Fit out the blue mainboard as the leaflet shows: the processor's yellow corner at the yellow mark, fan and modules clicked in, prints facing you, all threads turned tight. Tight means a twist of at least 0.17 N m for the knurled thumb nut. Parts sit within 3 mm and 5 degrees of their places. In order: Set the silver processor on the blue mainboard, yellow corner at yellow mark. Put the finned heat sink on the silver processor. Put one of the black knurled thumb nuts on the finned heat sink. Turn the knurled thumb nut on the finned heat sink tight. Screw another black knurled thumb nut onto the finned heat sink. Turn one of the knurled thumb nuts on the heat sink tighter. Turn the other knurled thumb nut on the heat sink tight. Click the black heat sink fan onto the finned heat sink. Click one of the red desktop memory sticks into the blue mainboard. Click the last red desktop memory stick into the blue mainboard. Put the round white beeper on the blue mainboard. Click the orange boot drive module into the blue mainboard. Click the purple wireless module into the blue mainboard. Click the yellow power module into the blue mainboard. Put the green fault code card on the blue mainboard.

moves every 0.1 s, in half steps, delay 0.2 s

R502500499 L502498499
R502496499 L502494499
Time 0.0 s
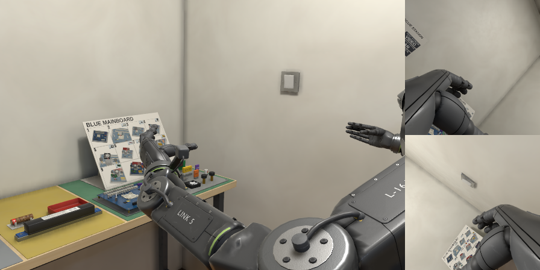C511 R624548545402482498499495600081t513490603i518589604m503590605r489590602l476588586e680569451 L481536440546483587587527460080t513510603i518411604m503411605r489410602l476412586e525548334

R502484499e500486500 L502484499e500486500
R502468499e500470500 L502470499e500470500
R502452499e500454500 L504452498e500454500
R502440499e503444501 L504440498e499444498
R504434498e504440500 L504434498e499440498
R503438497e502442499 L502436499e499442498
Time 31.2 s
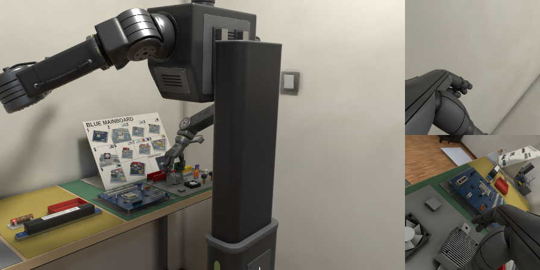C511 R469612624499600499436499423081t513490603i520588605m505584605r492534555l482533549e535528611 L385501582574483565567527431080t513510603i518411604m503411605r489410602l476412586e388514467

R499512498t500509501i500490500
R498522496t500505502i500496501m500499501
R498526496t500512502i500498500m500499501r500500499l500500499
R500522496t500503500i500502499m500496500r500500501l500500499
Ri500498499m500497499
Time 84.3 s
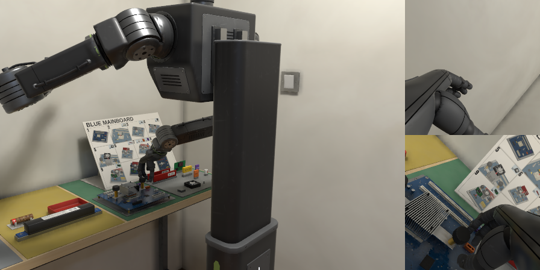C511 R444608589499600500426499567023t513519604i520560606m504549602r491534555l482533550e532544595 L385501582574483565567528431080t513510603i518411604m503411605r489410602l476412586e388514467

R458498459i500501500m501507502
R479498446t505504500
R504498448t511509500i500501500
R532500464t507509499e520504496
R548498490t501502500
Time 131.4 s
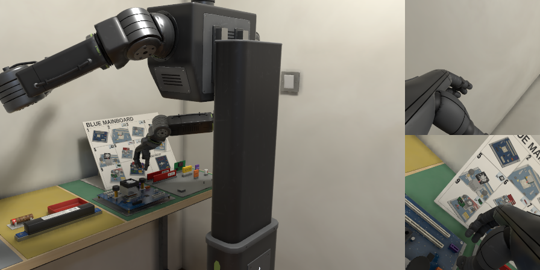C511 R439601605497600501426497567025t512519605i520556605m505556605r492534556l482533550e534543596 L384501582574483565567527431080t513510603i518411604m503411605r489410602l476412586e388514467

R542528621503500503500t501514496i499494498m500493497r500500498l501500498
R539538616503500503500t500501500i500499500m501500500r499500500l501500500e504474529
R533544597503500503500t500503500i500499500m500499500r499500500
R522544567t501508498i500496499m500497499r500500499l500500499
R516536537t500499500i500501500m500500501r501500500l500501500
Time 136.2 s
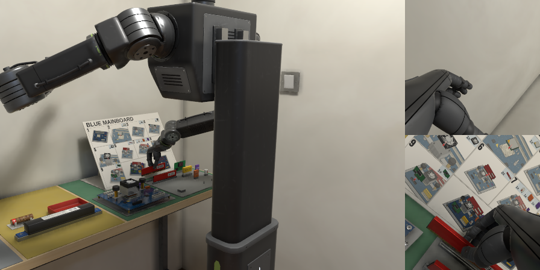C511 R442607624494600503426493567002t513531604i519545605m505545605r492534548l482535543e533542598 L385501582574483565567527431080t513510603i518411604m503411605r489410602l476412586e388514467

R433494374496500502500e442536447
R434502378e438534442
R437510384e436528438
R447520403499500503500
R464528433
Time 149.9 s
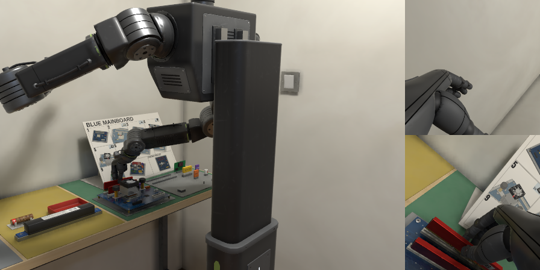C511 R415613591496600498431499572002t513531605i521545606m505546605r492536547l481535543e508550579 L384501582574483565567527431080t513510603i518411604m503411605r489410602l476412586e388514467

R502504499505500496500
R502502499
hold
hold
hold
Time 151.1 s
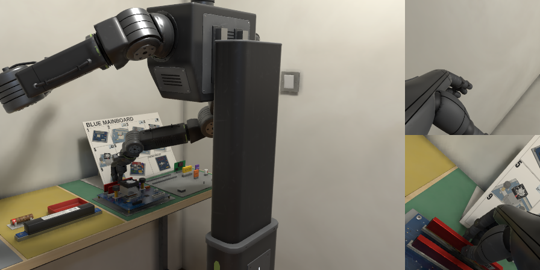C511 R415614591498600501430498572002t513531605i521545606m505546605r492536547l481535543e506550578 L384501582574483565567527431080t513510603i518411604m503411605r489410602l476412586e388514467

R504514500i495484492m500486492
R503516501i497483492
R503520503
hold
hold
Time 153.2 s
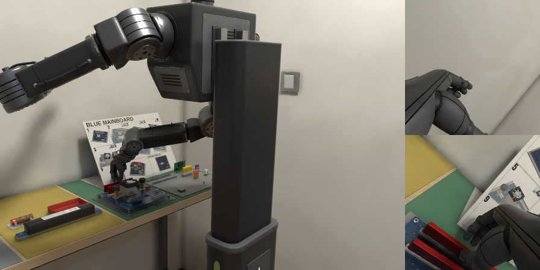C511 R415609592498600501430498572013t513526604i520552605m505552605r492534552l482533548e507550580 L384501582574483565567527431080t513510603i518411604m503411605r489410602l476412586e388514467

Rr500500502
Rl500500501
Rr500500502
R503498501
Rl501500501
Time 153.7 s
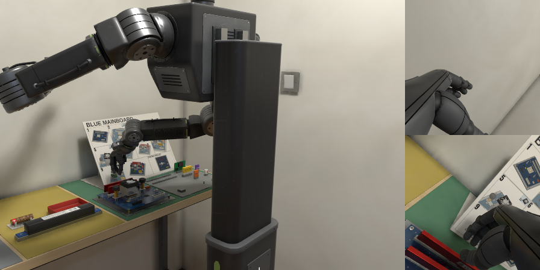C511 R415603592499600501430498572013t513527604i520552605m505552605r492534556l482533550e508549581 L384501582574483565567527431080t513510603i518411604m503411605r489410602l476412586e388514467

hold
hold
R501498502
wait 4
Rt500496501i500506501m500497498
Rt499485502i498518502m499488488
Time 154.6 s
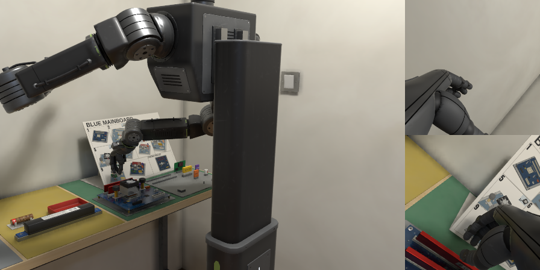C511 R415603592499600501430498572013t513527604i520552605m505552605r492534556l482533550e508549581 L384501582574483565567527431080t513510603i518411604m503411605r489410602l476412586e388514467

Rt500472501i496529501m500483472
Rt501468498i494530497m500490466
Rt501476497i494520496m501497472
Rm501501485
Ri498505498m500500493
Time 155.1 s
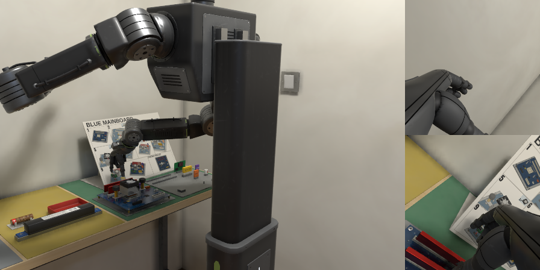C511 R415603592498600501430498572053t513495605i515584606m505537569r492534556l482533550e508549581 L384501582574483565567527431080t513510603i518411604m503411605r489410602l476412586e388514467

hold
hold
R517486508t500502501i500497501
R532474519t500508501i500491500
R561468539503498501500t500511501i500488500
R586472557t500511501
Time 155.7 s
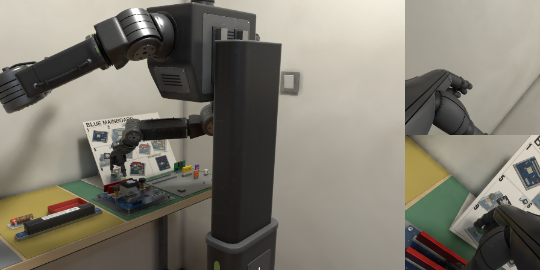C511 R416602593498600501430498572058t513490604i513584605m505537563r492534556l482533550e510549583 L384501582574483565567527431080t513510603i518411604m503411605r489410602l476412586e388514467

R604480568t500508500i500491499
R611486574500498500500i500488500e606474554
R614492577t500504498i500487500e606466554
R615496579500498500500t500508499i500493500e607458550
R614502577500498500500t500511500i500496500e603454542
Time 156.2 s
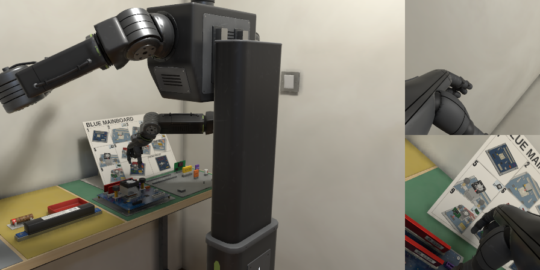C511 R434597605498600502430497571035t513504605i513566605m505537563r492534556l482533550e530546593 L384501582574483565567527431080t513510603i518411604m503411605r489410602l476412586e388514467

R614504577501498502500t500512500i500497500e599446538
R614506577t500502500i500498500
R614508577503498501500t500511498i501487497m501500498r500500498l500500499
R613512575502498499500t500502500i500499500m501500500r500500499l500499500
R613514575t499504500
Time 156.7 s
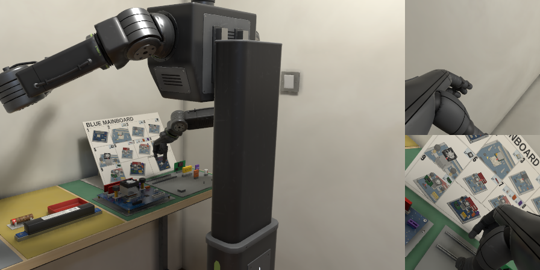C511 R458598622497600502429496570021t513515604i513559605m505536562r492534556l482533550e552535600 L385501582574483565567527431080t513510603i518411604m503411605r489410602l476412586e388514467

R611518576500498500500t500506499i500497499m500500501l500500499
R611520576501498502500t501517496i502484495m500500498r500500498l500500498
R611526574501498502500t500501500i499500500m499500500r500500501l500501500
R610530572503498501500t500495501i499508502l500500501
R604540568
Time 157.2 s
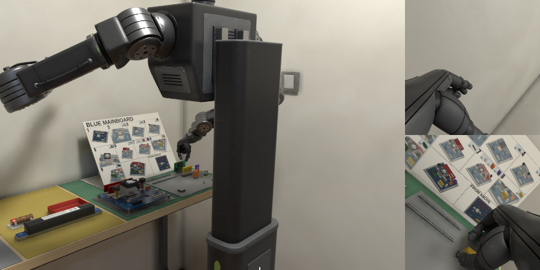C511 R482602638496600503427495569001t513529602i514547602m506536561r492534554l482533549e565522604 L385501582574483565567527431080t513510603i518411604m503411605r489410602l476412586e388514467

R595546563502498499500t500495501m500500501
R573550547
R546546530
R523530514
hold
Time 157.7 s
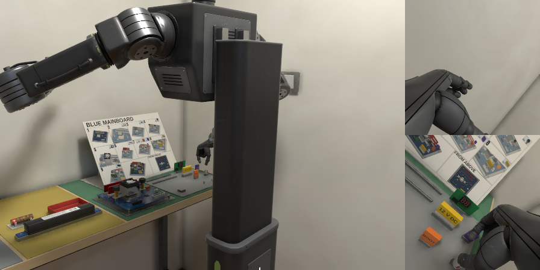C511 R501611651496600503426495567015t513520604i513558605m505536563r492534556l482533550e567519605 L385501582574483565567527431080t513510603i518411604m503411605r489410602l476412586e388514467

R504502498
R500500496501500502500
hold
hold
hold
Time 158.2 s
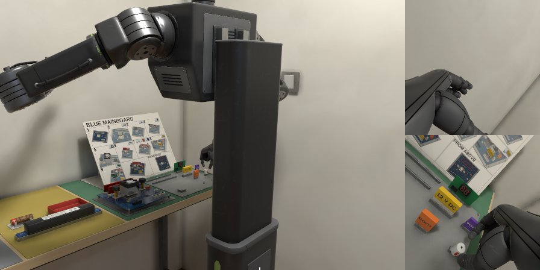C511 R503614653496600504426494567015t513520604i513558605m505536563r492534556l482533550e566520604 L385501582574483565567527431080t513510603i518411604m503411605r489410602l476412586e388514467

R499510498
R497522497
R497528497500498500500
R499524498
R499516498
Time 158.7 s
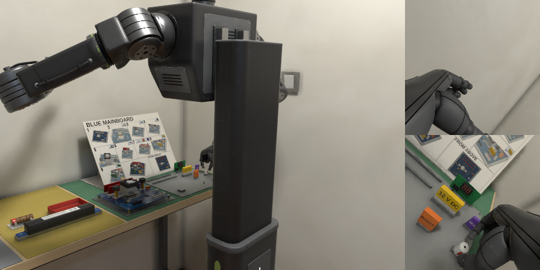C511 R503617653495600503426494567015t513520604i513558605m505536563r492534556l482533550e564523604 L385501582574483565567527431080t513510603i518411604m503411605r489410602l476412586e388514467

hold
hold
Rt500502500i500498500
Rt500505500i500496500
R500498496
Rt500504500i500496500
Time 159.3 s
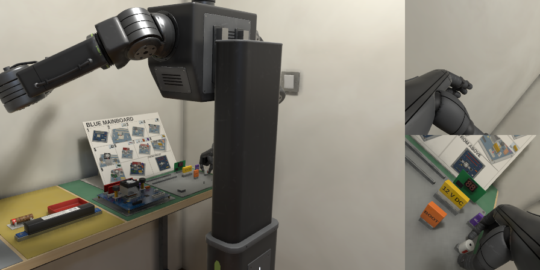C511 R502620653495600503426494567013t513522604i513557605m505536563r492534556l482533550e563524604 L385501582574483565567527431080t513510603i518411604m503411605r489410602l476412586e388514467

Rt500503500i500496500
R501498497t500503500i500496500
Rt500503500i500495500
Rt500499500i500499500
Rt500504498i501495498m500500499r500500499l500500499
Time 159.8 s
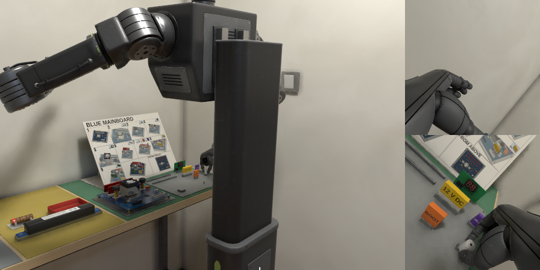C511 R502620653495600503426494567006t513526604i513552606m505536563r492534556l482533550e563524604 L385501582574483565567527431080t513510603i518411604m503411605r489410602l476412586e388514467

Rt500509497i501491497m500500497r500500497l500500498
Rt501512496i502489496l501500498
Rm500500497l501501498
Rt501512497m500500497r500500498l501501498
Ri501489496r500500498
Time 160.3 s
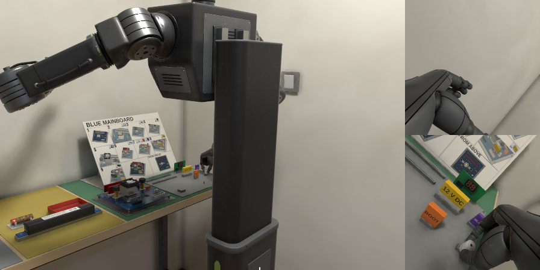C511 R502620653495600503426494567004t513527604i514550605m505537560r492534553l482533548e563524604 L385501582574483565567527431080t513510603i518411604m503411605r489410602l476412586e388514467

Rm500500497r500500498l500500498
Rr500500498l500500498
Rm500500497r500500498
Rr500500498l500500498
hold
R500498496m500501498r500501498
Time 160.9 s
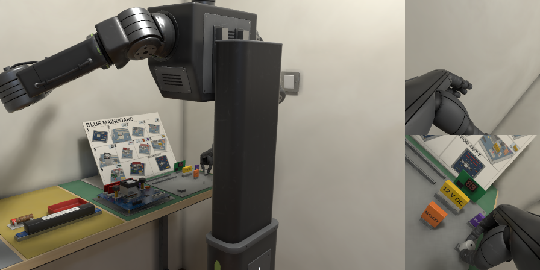C511 R502620653495600503426494567004t513527604i513550605m505537555r492534549l482534544e563524604 L385501582574483565567527431080t513510603i518411604m503411605r489410602l476412586e388514467

hold
hold
hold
R498476494t502512496r499501499l500501499
R493454488
R477434466
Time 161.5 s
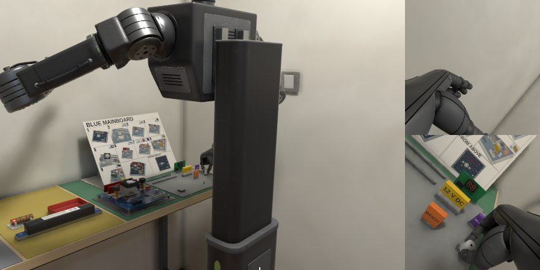C511 R502620652495600503426494567005t513527604i513550605m505538553r492535548l482534544e564524604 L385501582574483565567527431080t513510603i518411604m503411605r489410602l476412586e388514467

R457430440e532474497
R437440416e522492490
R424452400500500500500
R418468392
R415478389
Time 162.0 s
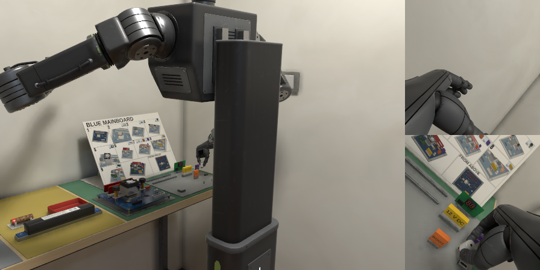C511 R495607643496600504426494567005t513527604i513550605m505538553r491536547l482535543e569520602 L385501582574483565567527431080t513510603i518411604m503411605r489410602l476412586e388514467

R416488386
R414492387
R414498387
R414504387e443574455
R414510387
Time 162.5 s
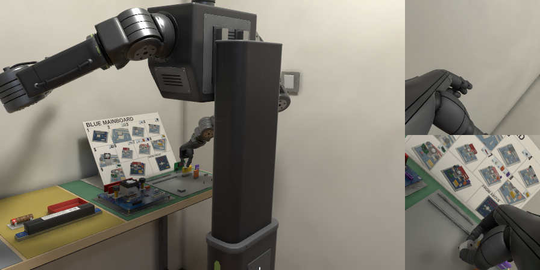C511 R476604619496600504426494567005t513527604i513550605m505538553r491536547l482535543e564533594 L385501582574483565567527431080t513510603i518411604m503411605r489410602l476412586e388514467

R416516391
R419524393
R427532401
R446538425
R466540452
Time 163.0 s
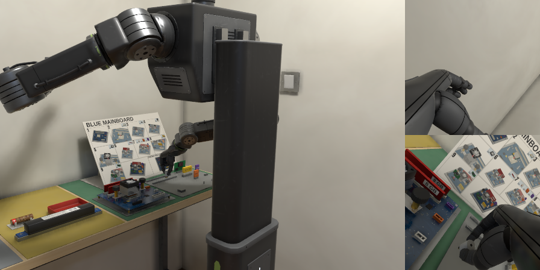C511 R459607596496600504426495567005t513527604i513550605m505538553r491536547l482535543e550548581 L384501582574483565567527431080t513510603i518411604m503411605r489410602l476412586e388514467

R485530476499500498500
hold
hold
hold
hold
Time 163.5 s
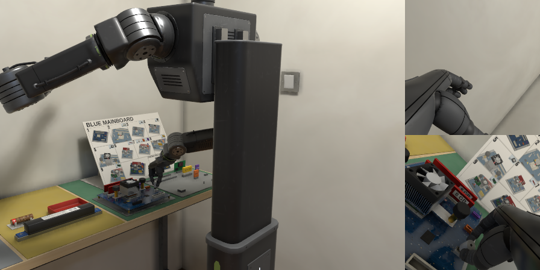C511 R452614588497600503426495567005t513527604i513550605m505538553r491536547l482535543e545552576 L384501582574483565567527431080t513510603i518411604m503411605r489410602l476412586e388514467

hold
hold
R503500501t500512496r500501500l500501500
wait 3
R503500501499500503500
hold
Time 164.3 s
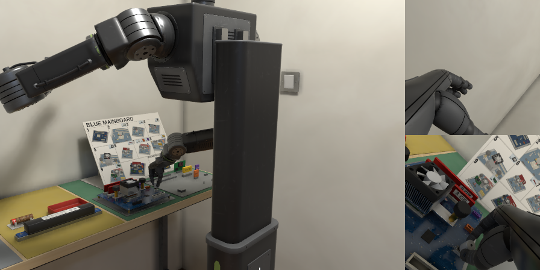C511 R452614588497600503426495567005t513527604i513550605m505538553r491536547l482536543e545552576 L384501582574483565567527431080t513510603i518411604m503411605r489410602l476412586e388514467

R503504501
R503506501498500501500
R503508501
R502506499
R502504499
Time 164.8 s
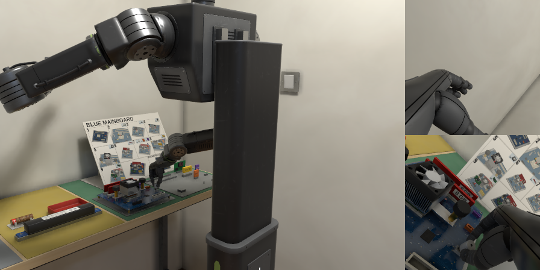C511 R453615589496600502426495567005t513527604i513550605m505538553r491536547l482536543e545552576 L384501582574483565567527431080t513510603i518411604m503411605r489410602l476412586e388514467

hold
hold
hold
R502502499t502518493i503483493
R502506499t503521491i504480491
R502508499t503522491i504479491e493498505
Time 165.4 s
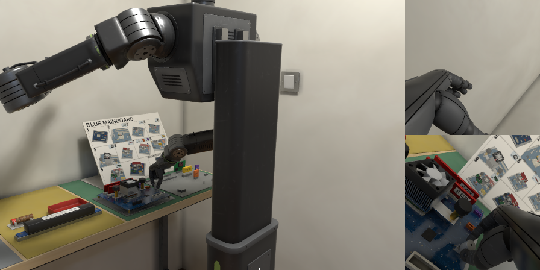C511 R453616589496600502426495567004t513528604i513550605m505538553r491536547l482536543e545552576 L384501582574483565567527431080t513510603i518411604m503411605r489410602l476412586e388514467

R502510499
R504512498
R504514498
hold
hold
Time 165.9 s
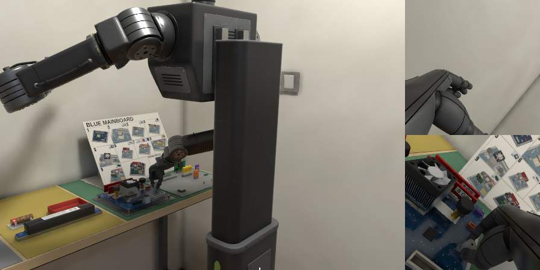C511 R452617588495600502426495567003t513529603i513551605m505538553r491536547l482536543e545552577 L385501582574483565567528431080t513510603i518411604m503411605r489410602l476412586e388514467

hold
R503504501t502516494i503483493
R503500501t501505498i501494498
R503498501t500499500i500501500
Rt500499500i500501500
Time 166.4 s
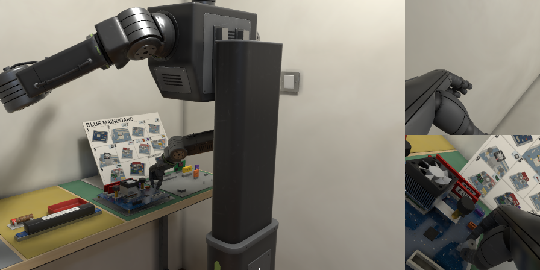C511 R452617588495600502426495567004t513528604i513551605m505538553r491536547l482536543e545552577 L384501582574483565567527431080t513510603i518411604m503411605r489410602l476412586e388514467

Rt500499500i500502500
Rt500498500i500502500
Rt500498500i500503500
Rt500498500
R500490500t500500501i500499500m500500502r500500501l500500501
R501474502i500499500m500500505r500498505l500498504
R510458513t500500501m500499504r500499503l501497504
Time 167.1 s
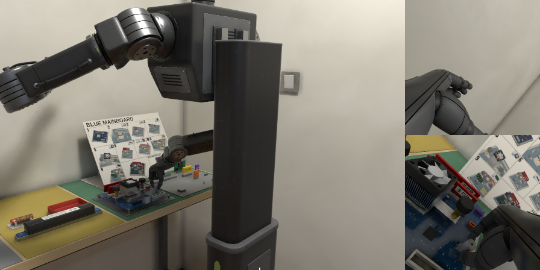C511 R453617589496600502426495567010t512524604i513555605m505538553r491536547l482536543e545552577 L384501582574483565567527431080t513510603i518411604m503411605r489410602l476412586e388514467

R527452532m500498504r500498505l500499503
R546458556503500501500m500499504r500499504l500500501
R563466580m500500505r500499504l500500501
R574476595m500501503r500500502l501500501e559444562
R577482602m500500502r500500501e560436563
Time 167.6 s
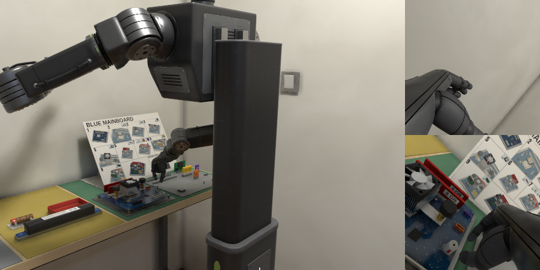C511 R457609595495600503426495567009t512524605i513554605m505536559r492534553l481534547e552547583 L384501582574483565567527431080t513510603i518411604m503411605r489410602l476412586e388514467

R580488605503500501500m500500501r500500501l500500501e554434559
R578492606l500500501
R579498603l500500501
R580502605l500500501
R579508601503500501500
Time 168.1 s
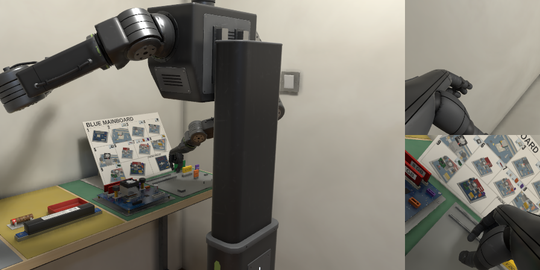C511 R473606617495600504426494567009t512524605i513554605m505536562r492534555l482533548e564533595 L385501582574483565567527431080t513510603i518411604m503411605r489410602l476412586e388514467

R575514598
R564520583
R549526562503502501500l501500501
R531522537
R515514515
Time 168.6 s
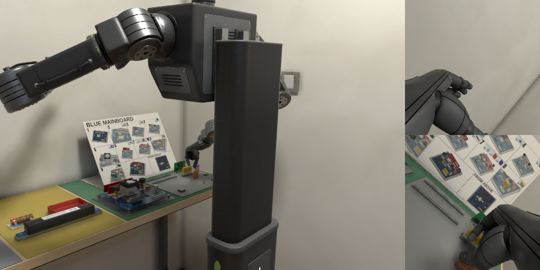C511 R489609637494600505426493567009t512524605i513554605m505536562r492534556l482533549e568525600 L385501582574483565567527431080t513510603i518411604m503411605r489410602l476412586e388514467

hold
hold
hold
hold
hold
